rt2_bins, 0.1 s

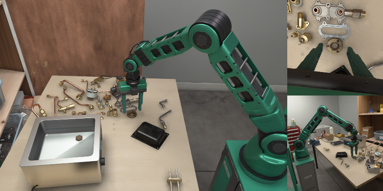R 793 -391 41, 0 0 -100, -97 -26 0, 69. Camera 774 501 830, -3 -79 -62, -100 1 4

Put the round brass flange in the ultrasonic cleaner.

0 129 128 127 128 128 128 117
